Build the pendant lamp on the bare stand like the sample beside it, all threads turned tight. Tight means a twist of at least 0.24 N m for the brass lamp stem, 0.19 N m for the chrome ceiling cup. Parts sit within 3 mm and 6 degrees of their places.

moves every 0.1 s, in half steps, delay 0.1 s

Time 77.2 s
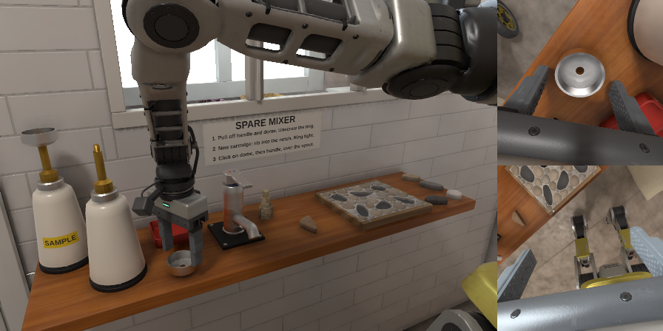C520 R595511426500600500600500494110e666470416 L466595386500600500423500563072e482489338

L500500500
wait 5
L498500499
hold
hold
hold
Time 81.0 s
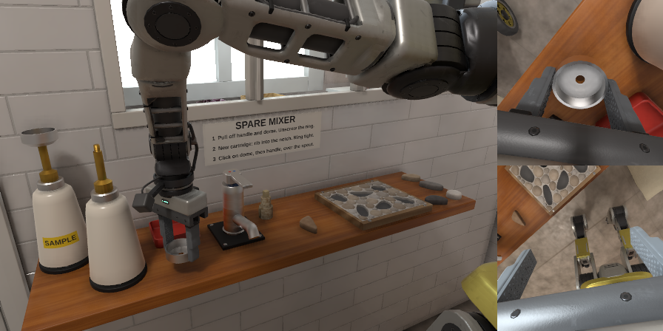C520 R595511426500600500600500494110e666470416 L466590386500600500417500556057e483487335

L488382498501398498500e529464459
L480384498501390498500e527464471
L471390498500388500500e522464485
L464398499500388500500e516466495
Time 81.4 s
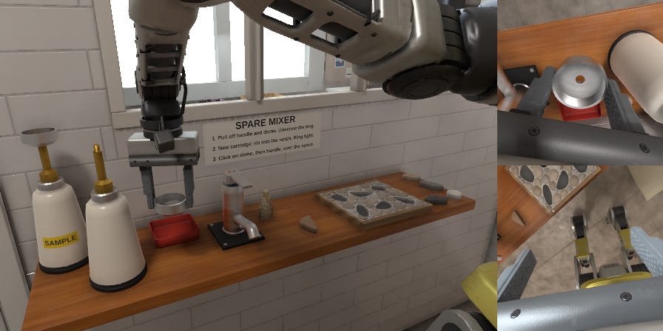C520 R595511426500600500600500494110e666470416 L462562386500600500403500477057e491477325

L458404498500390500500
L452412497500390500500
L446418496500390500500
L441426495500390500500
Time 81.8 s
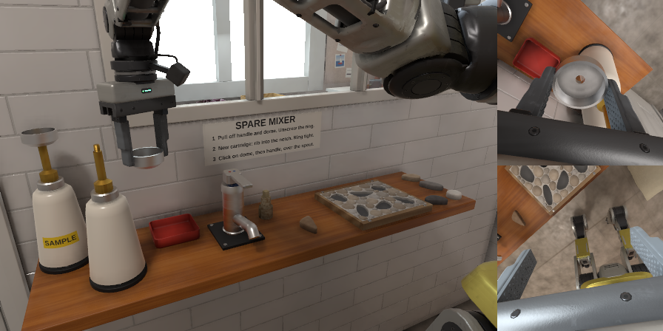C520 R595511426500600500600500494110e666469416 L454543385500600500443500418057e493471326

L439438495500390500500
L443458496500396500500e493488537
L447482497500406500500e488498535
L463512496499436502500
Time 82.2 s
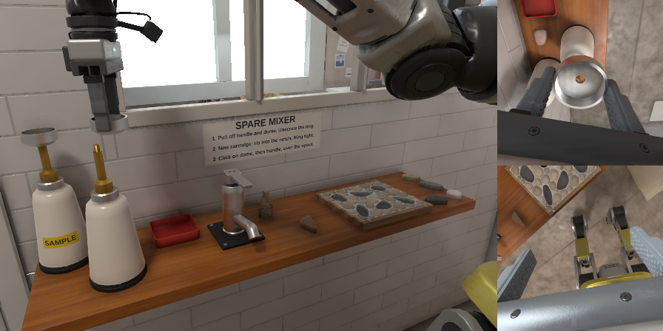C520 R595511426500600500600500494110e666470416 L440529384500600500530500405057e492466336

L481534497499466502500
L494526499500486500500
hold
L500500500
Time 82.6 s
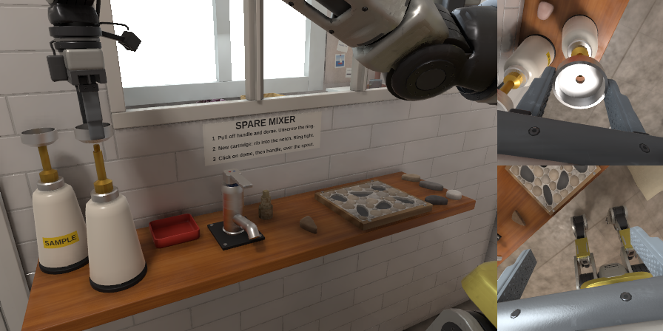C520 R595511426500600500600500494110e666469416 L436534384500600500552500415057e490467338

hold
hold
L500504500
L500508500
L500508500
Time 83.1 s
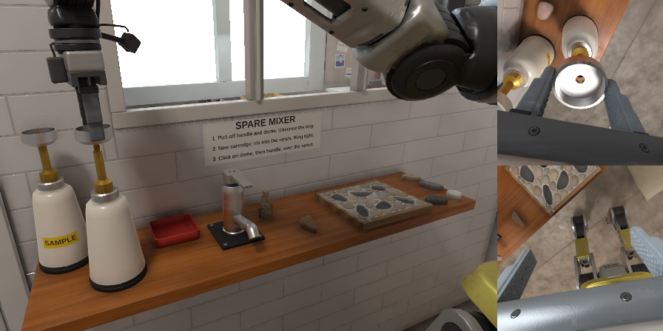C520 R595511426500600500600500494110e666469416 L436535384500600500552500414057e490467338

L500508500
L500508500
L500508500
L500508500
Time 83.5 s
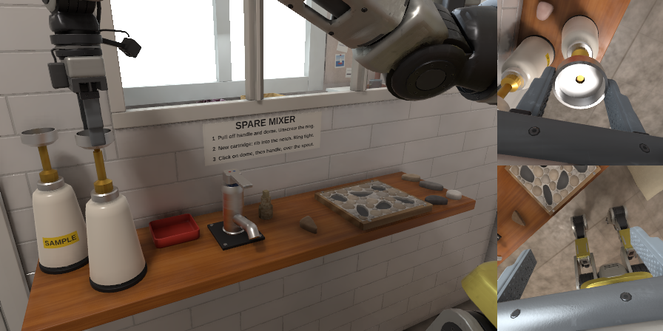C520 R595511426500600500600500494110e666469416 L436537384500600500552500414057e490467338

L500508500
hold
L500504500
hold
hold
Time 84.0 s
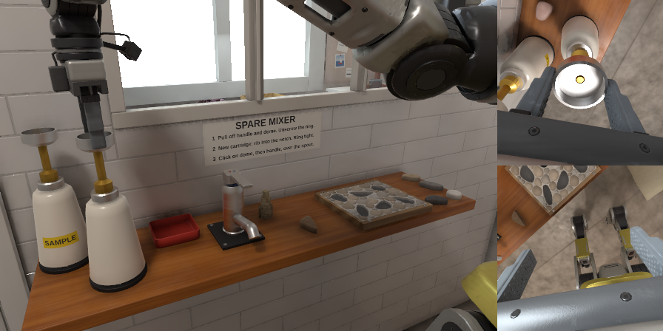C520 R595511426500600500600500494110e666469416 L436537383500600500552500414057e490468338

L500504500500548500500
L500504500500596500500
L500504500500614500500
L500504500500616500500
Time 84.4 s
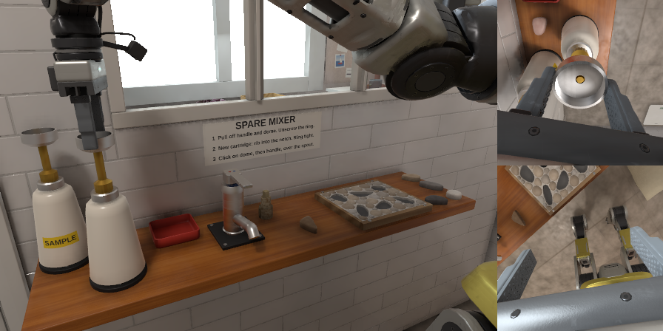C520 R595511426500600500600500494110e666469416 L436537384500600500498500400057e489471336

L500504500500618500500e492528485
L500504500500618500500
L500504500500616500500
L500504500500616500500
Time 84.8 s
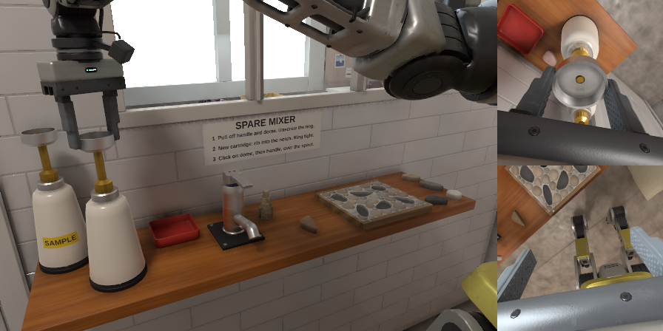C520 R595511426500600500600500494110e666470416 L436537384500600500423500437057e488475333

L500504500500618500500
L500504500500618500500
L500504500500616500500e493526492
L500504500498616499500
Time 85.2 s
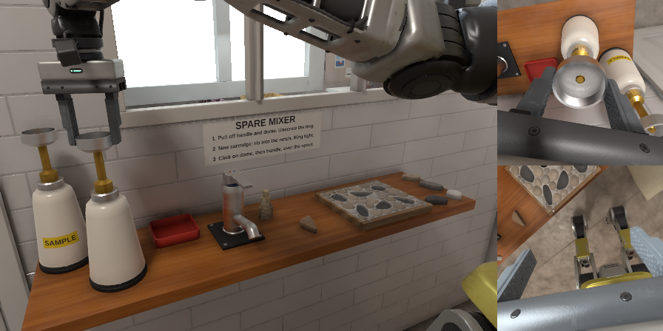C520 R595511426500600500600500494110e666470416 L436537384500600500402500518057e486480331

L500504500498616499500
L500504500500616500500
L500504500500618500500
L500504500498618499500
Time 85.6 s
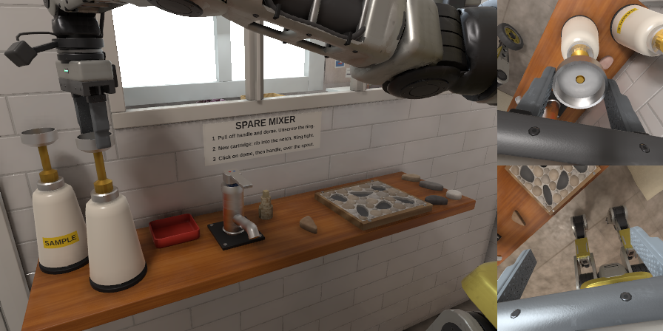C520 R595511426500600500600500494110e666470416 L436537384500600500451500587057e486483331

L500504500498616499500
L500504500500616500500e495518497
L500504500500618500500
L500504500498610499500
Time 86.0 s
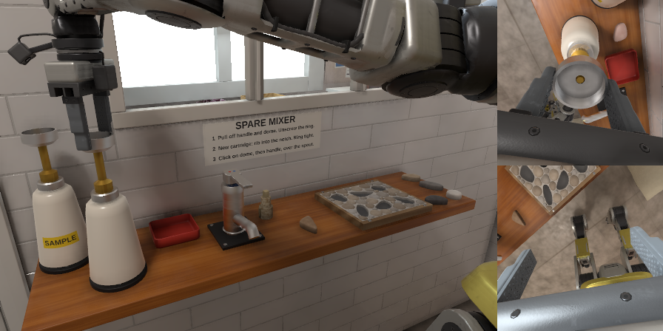C520 R595511426500600500600500494110e666469416 L436537384500600500524500597057e485485330

L500504500498568499500
L500504500500526500500
hold
hold
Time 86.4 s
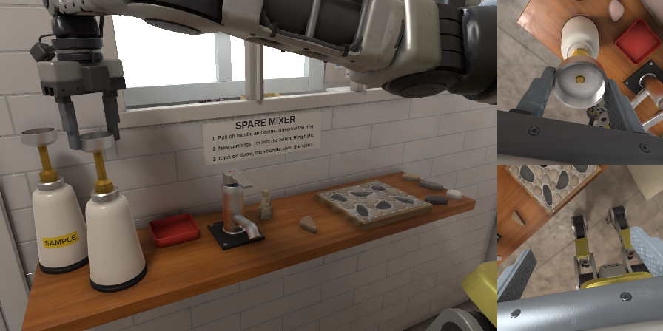C520 R595511426500600500600500494110e666469416 L436538384500600500561500579057e485486330

L500500500
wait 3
L500502500500452500512
L500502500500404500500
L500502500500388500500
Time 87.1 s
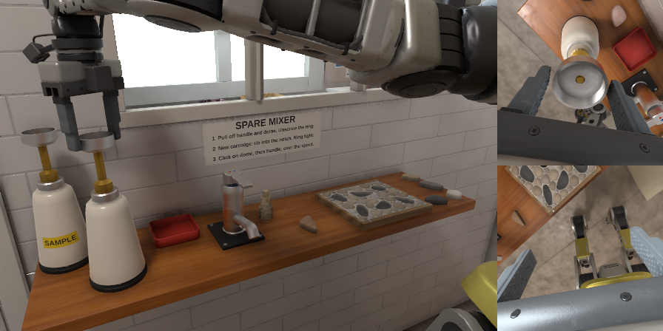C520 R595511426500600500600500494110e666469416 L436538383500600500540500592069e485486330

L499500502500388500500e501494503
L500500500500386500500
L500500500500386500500
L500500500500386500500
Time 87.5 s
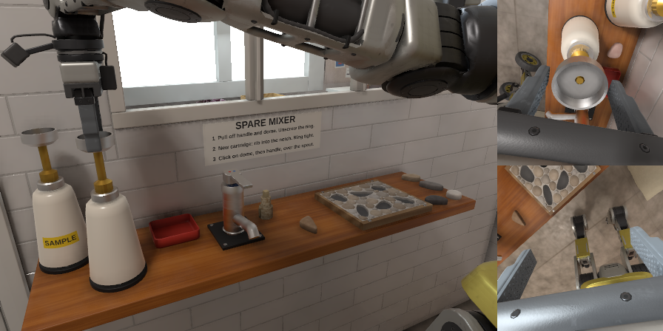C520 R595511426500600500600500494110e666469416 L436538384500600500448500585069e486482331

L500500500500386500500
L500500500502388501500
L500498500502388501500
L500500500500386500500e503490504
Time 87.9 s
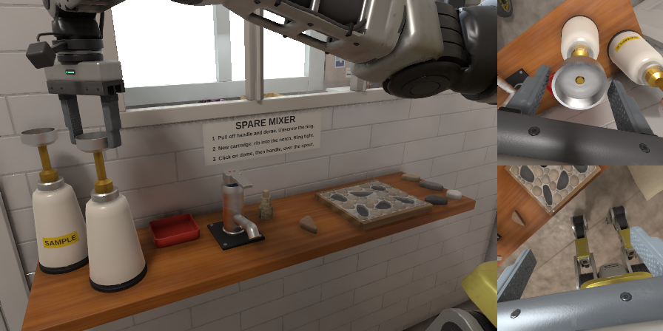C520 R595511426500600500600500494110e666469416 L436538384500600500404500527069e486479332

L500500500500386500500
L500500500500386500500
L500500500500386500500
L500500500500388500500
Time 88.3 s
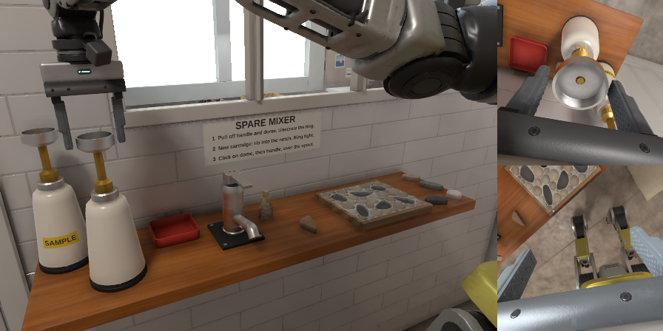C520 R595511426500600500600500494110e666469416 L436538384500600500417500445069e487476333

L500500500500388500500
L500500500500386500500
L500500500500386500500e506482510
L500500500500386500500
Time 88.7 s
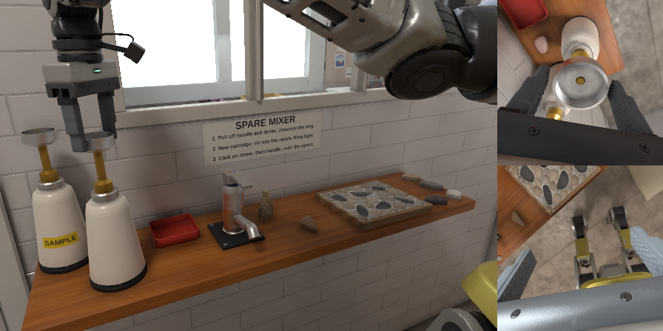C520 R595511426500600500600500494110e666469416 L436538384500600500487500401069e489471335

L500500500500388500500
L500500500500388500500
L500500500500386500500
L500500500500386500500e508480518
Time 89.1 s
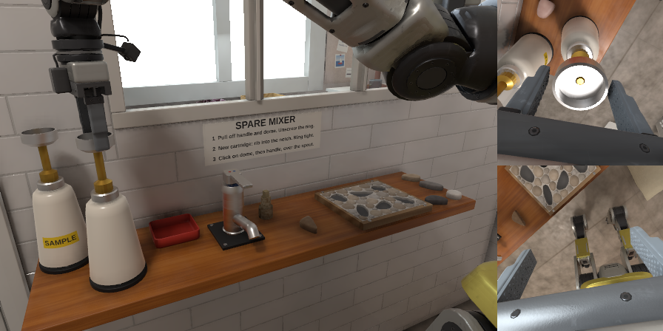C520 R595511426500600500600500494110e666469416 L436538384500600500574500433069e491465340

L500500500500388500500
L500500500500388500500
L500500500500386500493
L500500500500386500500
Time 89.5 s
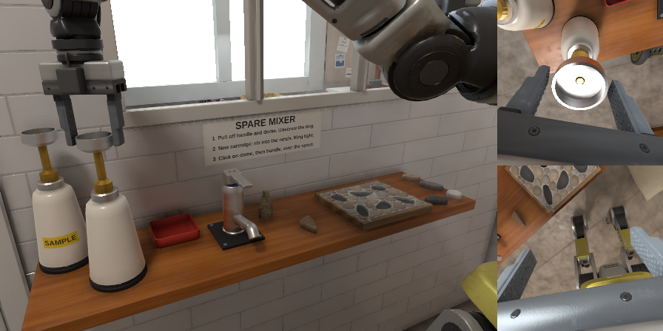C520 R595511426500600500600500494110e666469416 L436538384500600500600500501069e493461344

L500500500500402500460e508484523
L500500500500482500460
L501500498500568500490
L501500498500608500490
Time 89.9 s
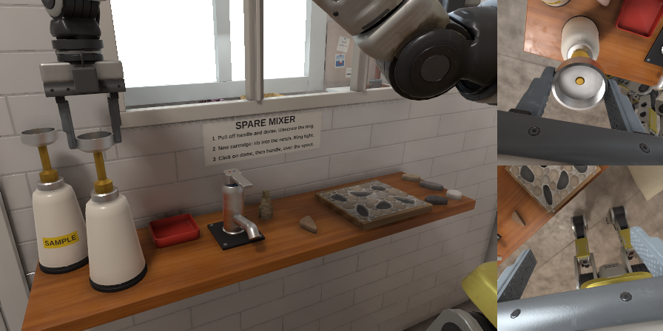C520 R595511426500600500600500494110e666469416 L436538384500600500593500537057e494458348

L500500500500614500490
L500500500500614500500
L500500500500612500500
L500500500500612500500e489528474
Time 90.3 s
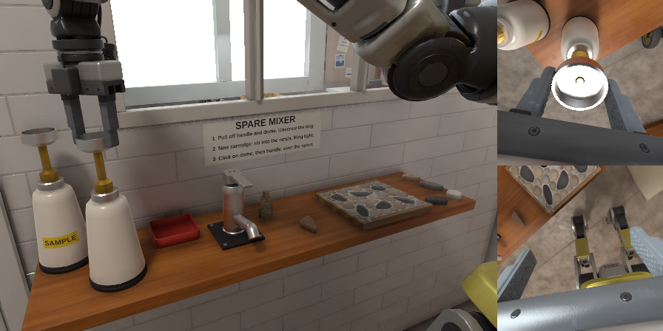C520 R595511426500600500600500494110e666469416 L436538384500600500589500454057e492463342

L500500500500614500500
L500500500500614500500
L500500500500614500500
L498500499500614500500
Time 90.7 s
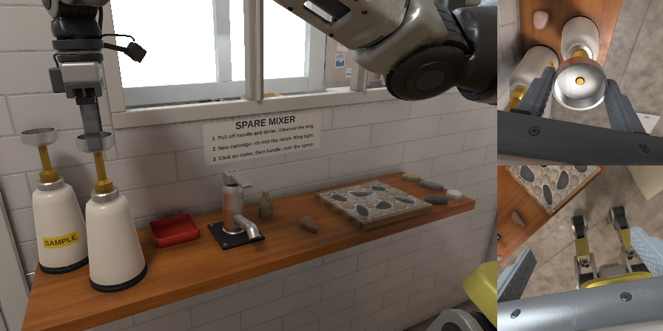C520 R595511426500600500600500494110e666469416 L437538384500600500513500401057e489469336

L500500500500612500500
L499500502500612500500
L499500502500614500500e492526489
L499500502500614500500
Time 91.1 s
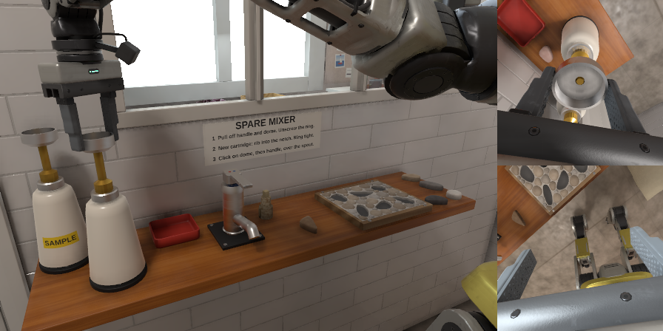C520 R595511426500600500600500494110e666470416 L437538383500600500434500425057e488474334

L499500502500614500500
L499500502500614500500
L499500502500614500500
L499500502502614501500
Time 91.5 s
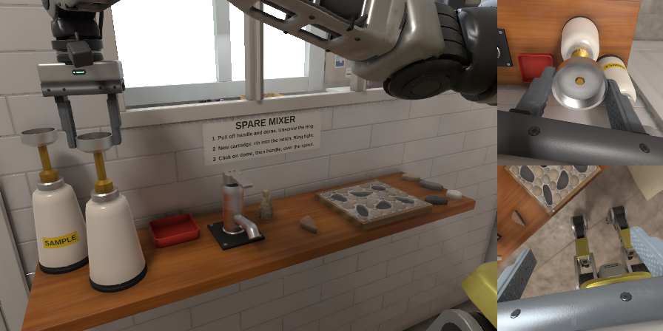C520 R595511426500600500600500494110e666470416 L436538383500600500400500490057e487477333

L499500502502614501500
L501500503500612500500e494520494
L501500503500612500500
L502500501500614500500
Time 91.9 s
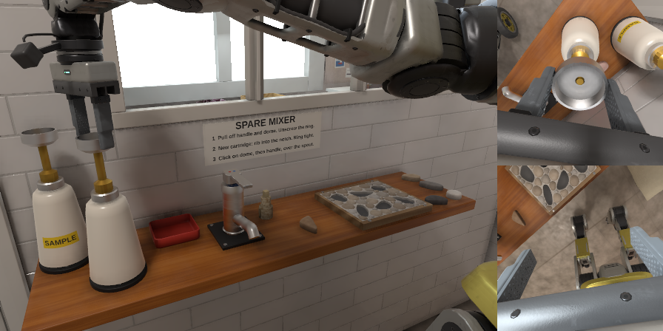C520 R595511426500600500600500494110e666469416 L436538383500600500435500576057e486482331

L502500501500614500500
L502500501500614500500
L502500501501614498500e496516498
L502500501500614500500
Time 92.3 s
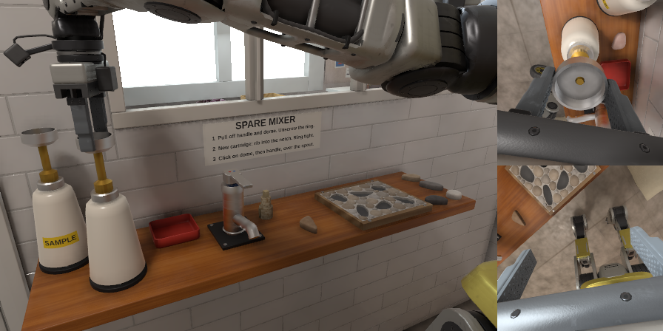C520 R595511426500600500600500494110e666469416 L436538384500600500515500599057e485484330

L502500501500606500500
L502500501500566500500
L500500500498524499500
hold
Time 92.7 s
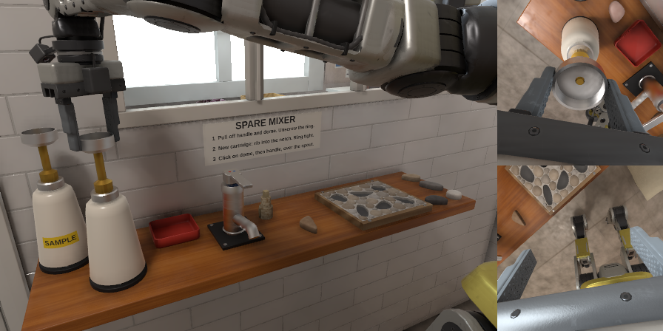C520 R595511426500600500600500494110e666469416 L436538384500600500561500579057e485486330

L500500500500500500500
L500500500500492500511
L500500500500452500500e501500498
L500500500500410500500
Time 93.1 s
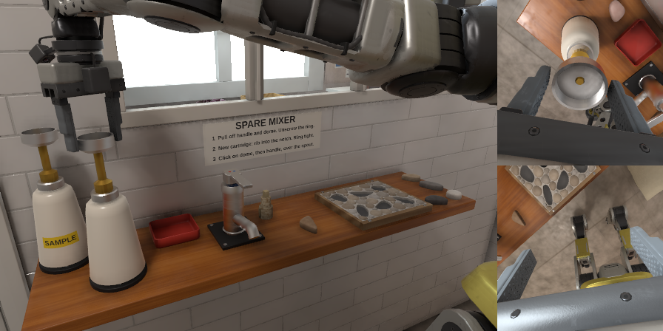C520 R595511426500600500600500494110e666469416 L436538384500600500549500587068e485486330

L501500498500390500500
L501500498500386500500
L500500500500386500500e502494501
L499500502500386500500
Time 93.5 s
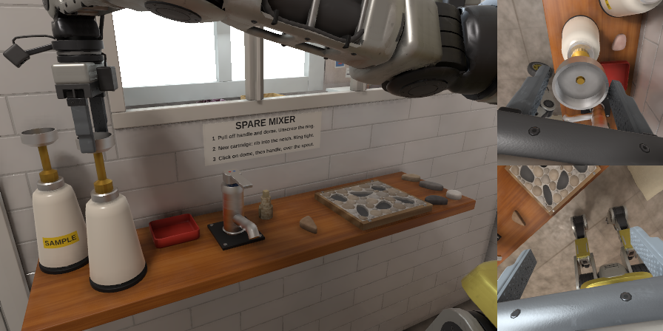C520 R595511426500600500600500494110e666469416 L436538383500600500467500595068e485483331

L499500502500386500500
L500498500500386500500
L501498498500388500500
L500500500499388502500
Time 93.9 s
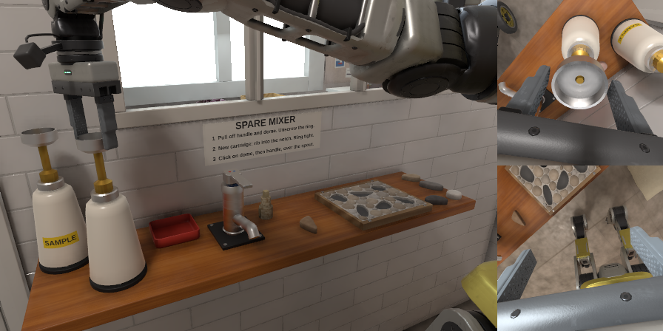C520 R595511426500600500600500494110e666469416 L436538384501600500407501537068e486480332

L500500500499386502500e504488502
L500500500502386501500
L500500500502386501500
L500500500500386500500
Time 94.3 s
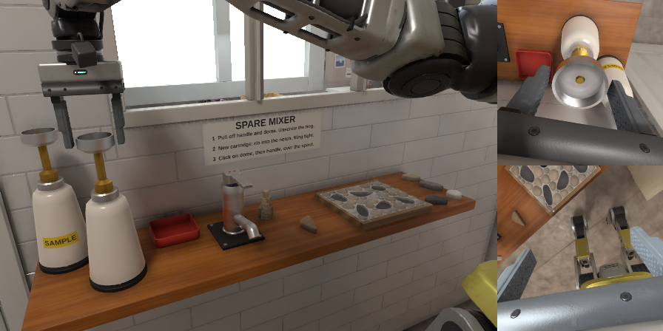C520 R595511426500600500600500494110e666469416 L436538384500600500407500464068e487478332

L500500500500388500500
L500500500500388500500
L500500500500386500500
L500500500500386500500e506482510
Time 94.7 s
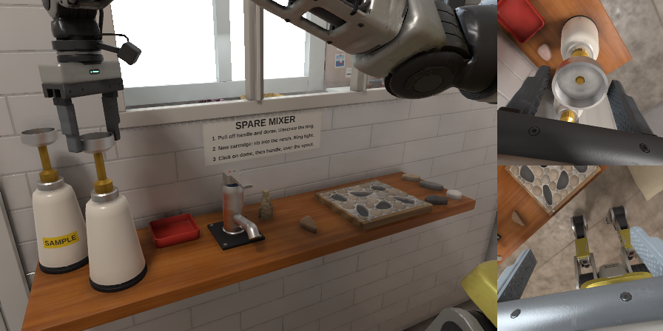C520 R595511426500600500600500494110e666469417 L436538384500600500476500403068e488471335

L500500500500386500500
L500500500500388500500
L500500500500388500500
L500500500500386500500
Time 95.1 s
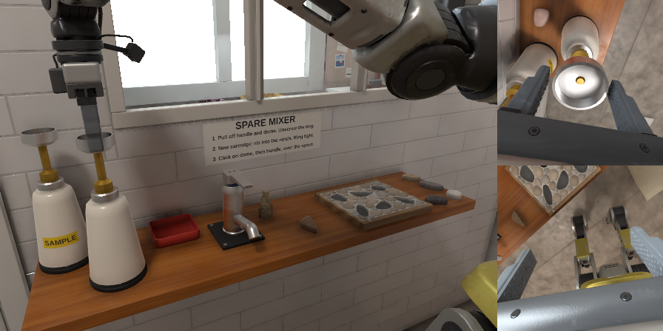C520 R595511426500600500600500494110e666469416 L436538384500600500558500418068e490467338

L500500500500386500500e509480516
L500500500500388500500
L500500500500388500500
L500498500500386500494
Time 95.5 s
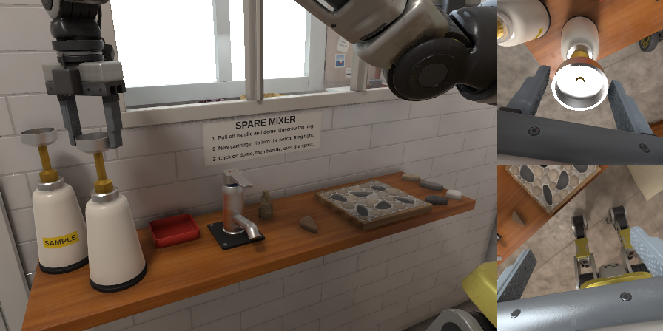C520 R595511426500600500600500494110e666469416 L436538384500600500598500480068e492463342

L500500500500386500500
L500500500500402500460e508482523
L500500500500482500460
L500500500500568500490
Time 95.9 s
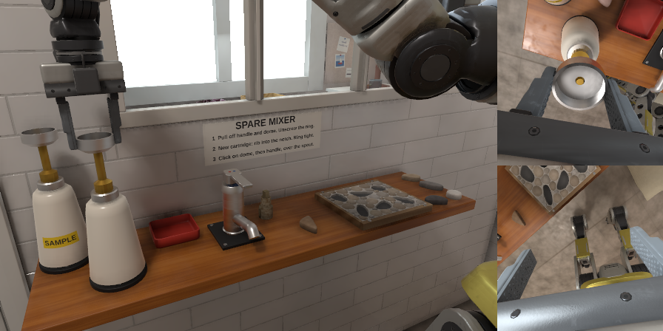C520 R595511426500600500600500494110e666469416 L436538384500600500589500545057e494458347

L500500500500606500490
L500500500500614500490
L500500500500614500500
L500500500500614500500e490528472
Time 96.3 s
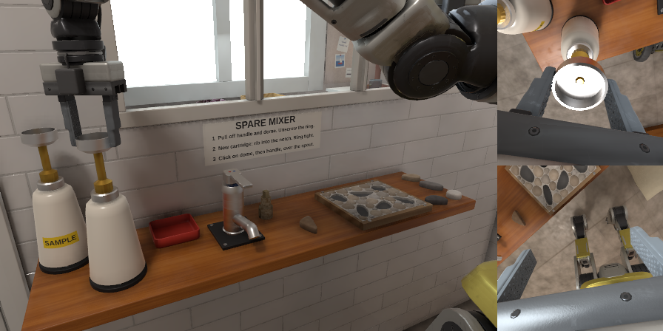C520 R595511426500600500600500494110e666469417 L436538384500600500597500475057e492462343

L500500500500614500500
L500500500500614500500
L500500500500612500500
L500500500500612500500
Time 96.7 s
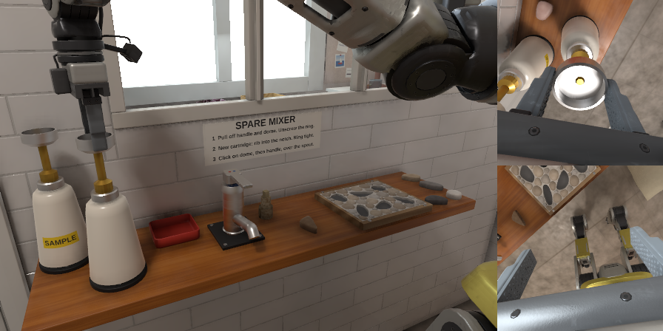C520 R595511426500600500600500494110e666469416 L437538384500600500534500406057e490469337

L500500500500614500500
L500500500500614500500e492526485
L500500500500614500500
L499500502500614500500
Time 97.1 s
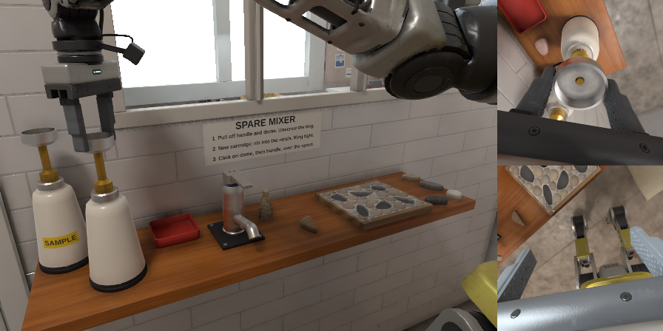C520 R595511426500600500600500494110e666469416 L437538383500600500451500413057e488474334

L499500502500614500500
L499500502500612500500
L499500502500612500500
L499500502500614500500e495522493
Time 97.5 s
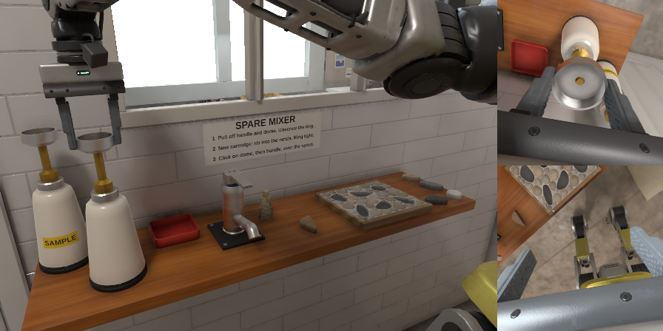C520 R595511426500600500600500494110e666469416 L436538383500600500402500479057e487477332

L499500502500614500500
L499500502500614500500
L501500503500614500500
L501500503500614500500
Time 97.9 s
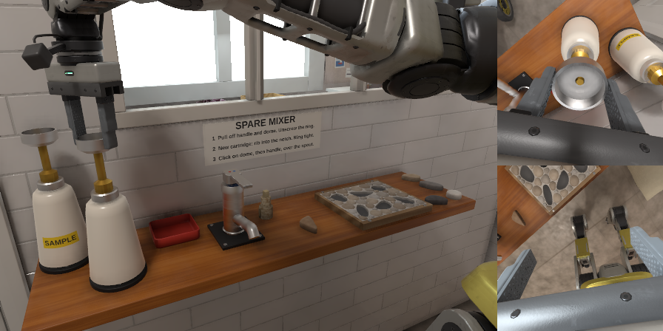C520 R595511426500600500600500494110e666469416 L436538383500600500414500552057e486481331

L502500501500614500500e496518495
L502500501500614500500
L502500501500614500500
L502500501500614500500
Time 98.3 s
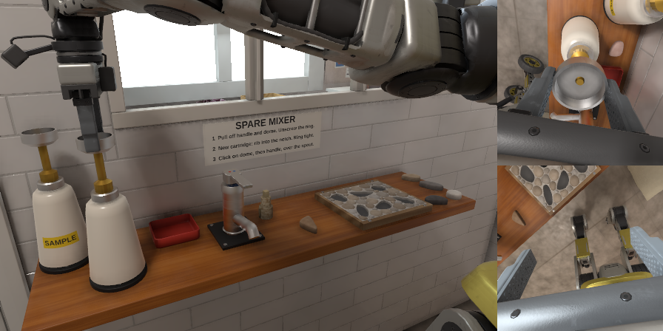C520 R595511426500600500600500494110e666469416 L436538384500600500483500599057e485484330

L502500501500614500500
L502500501500606500500e496514498
L502500501500566500500
hold
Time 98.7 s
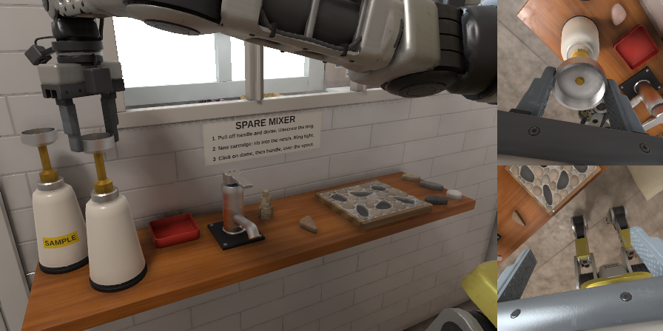C520 R595511426500600500600500494110e666469416 L436538384500600500560500580057e485487330

hold
L500500500500500500500
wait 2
L500500500500452500512
L500500500500404500500
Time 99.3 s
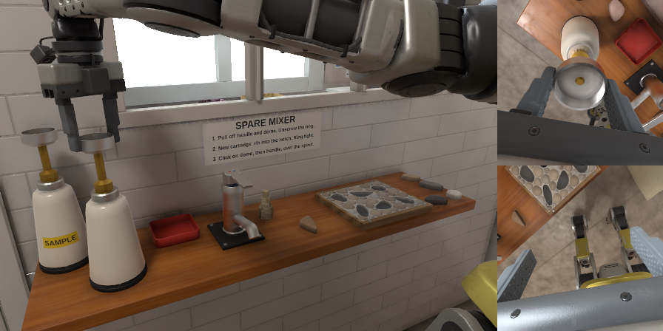C520 R595511426500600500600500494110e666469417 L436538384500600500562500579057e485487330

L500500500500388500500
L500498500500386500500e502494501
L501500498500386500500
L500500500500386500500
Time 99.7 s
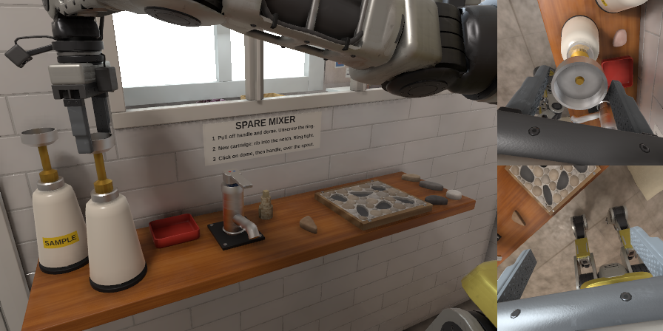C520 R595511426500600500600500494110e666469416 L436538384500600500488500599069e485484331

L500500500500386500500
L500500500500388500500
L500500500500388500500
L500500500499386502500e504488502
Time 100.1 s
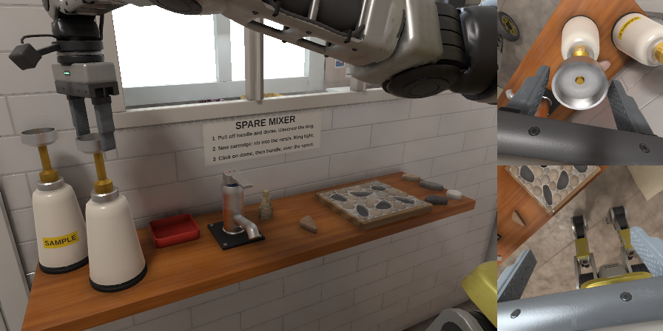C520 R595511426500600500600500494110e666469416 L436538384500600500412500547069e486480332

L500500500500386500500
L500500500502386501500
L500500500500386500500
L500500500500388500500
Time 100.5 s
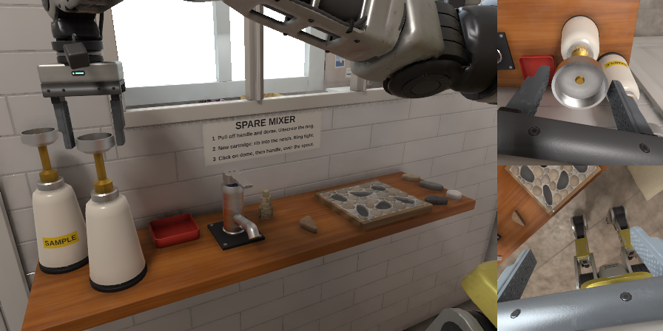C520 R595511426500600500600500494110e666469416 L436538384500600500403500474069e487478332

L500498500500388500500e505484507
L500500500500386500500
L500500500500386500500
L500500500500386500500
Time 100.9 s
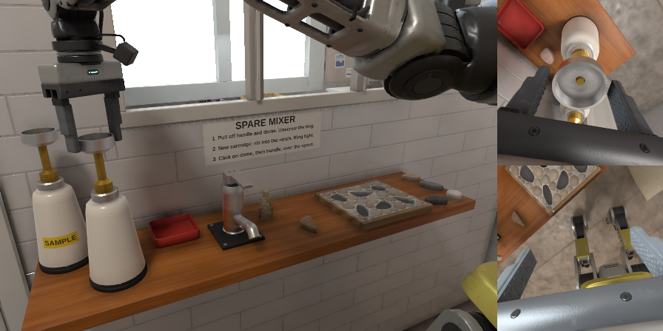C520 R595511426500600500600500494110e666470416 L436538384500600500466500406069e488472335

L500500500500386500500e506480510
L500500500500388500500
L500500500500388500500
L500500500500386500500
